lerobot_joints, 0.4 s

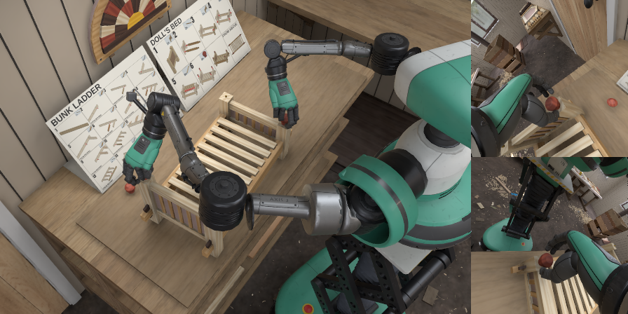R joints 81 9 -84 58 115 -102 -111, 443 8 215, -1 2 -100, -95 32 1, 39, tips 15 20 125, 24 74 125, 6 74 126, -10 40 66, -21 39 59. L joints 104 56 -108 75 66 -102 118, 518 479 278, 1 0 -100, 20 -98 0, 39, tips 15 -20 124, 24 -74 125, 7 -74 125, -10 -40 66, -22 -39 60. Torso joints 370. Base. Camera -172 722 1320, 44 -37 -82, -64 -77 0
{"right_j1.pos": 81.2, "right_j2.pos": 9.2, "right_j3.pos": -84.1, "right_j4.pos": 57.6, "right_j5.pos": 114.6, "right_j6.pos": -101.9, "right_j7.pos": -110.5, "right_grip.pos": 41, "right_thumb_x.pos": 15.2, "right_thumb_y.pos": 19.7, "right_thumb_z.pos": 124.6, "right_index_x.pos": 23.7, "right_index_y.pos": 74.0, "right_index_z.pos": 125.5, "right_middle_x.pos": 6.2, "right_middle_y.pos": 74.0, "right_middle_z.pos": 125.6, "right_ring_x.pos": -9.6, "right_ring_y.pos": 40.4, "right_ring_z.pos": 65.7, "right_little_x.pos": -21.4, "right_little_y.pos": 38.8, "right_little_z.pos": 59.5, "left_j1.pos": 103.7, "left_j2.pos": 55.6, "left_j3.pos": -108.5, "left_j4.pos": 75.1, "left_j5.pos": 66.4, "left_j6.pos": -101.8, "left_j7.pos": 118.2, "left_grip.pos": 41, "left_thumb_x.pos": 15.0, "left_thumb_y.pos": -19.8, "left_thumb_z.pos": 124.0, "left_index_x.pos": 24.0, "left_index_y.pos": -74.0, "left_index_z.pos": 125.4, "left_middle_x.pos": 6.6, "left_middle_y.pos": -74.1, "left_middle_z.pos": 125.3, "left_ring_x.pos": -9.8, "left_ring_y.pos": -40.2, "left_ring_z.pos": 66.0, "left_little_x.pos": -21.6, "left_little_y.pos": -39.1, "left_little_z.pos": 59.7, "t1.pos": 369.7, "forward.pos": 0.0, "left.pos": 0.0, "turn_left.pos": 0.0}

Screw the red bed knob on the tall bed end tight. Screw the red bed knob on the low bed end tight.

{"right_j1.pos": 82.0, "right_j2.pos": 5.7, "right_j3.pos": -85.1, "right_j4.pos": 53.6, "right_j5.pos": 112.5, "right_j6.pos": -106.4, "right_j7.pos": -117.6, "right_grip.pos": 41, "right_thumb_x.pos": 15.1, "right_thumb_y.pos": 19.0, "right_thumb_z.pos": 124.4, "right_index_x.pos": 23.6, "right_index_y.pos": 74.0, "right_index_z.pos": 125.4, "right_middle_x.pos": 6.2, "right_middle_y.pos": 73.5, "right_middle_z.pos": 125.1, "right_ring_x.pos": -9.6, "right_ring_y.pos": 40.4, "right_ring_z.pos": 65.7, "right_little_x.pos": -21.2, "right_little_y.pos": 38.8, "right_little_z.pos": 59.6, "left_j1.pos": 102.2, "left_j2.pos": 52.3, "left_j3.pos": -107.4, "left_j4.pos": 69.4, "left_j5.pos": 69.0, "left_j6.pos": -105.2, "left_j7.pos": 122.7, "left_grip.pos": 41, "left_thumb_x.pos": 15.2, "left_thumb_y.pos": -19.2, "left_thumb_z.pos": 124.8, "left_index_x.pos": 24.0, "left_index_y.pos": -74.6, "left_index_z.pos": 125.4, "left_middle_x.pos": 6.6, "left_middle_y.pos": -74.8, "left_middle_z.pos": 125.3, "left_ring_x.pos": -9.9, "left_ring_y.pos": -40.2, "left_ring_z.pos": 66.1, "left_little_x.pos": -21.4, "left_little_y.pos": -39.1, "left_little_z.pos": 59.7, "t1.pos": 370.1, "forward.pos": -0.2, "left.pos": 0.2, "turn_left.pos": 0.0}
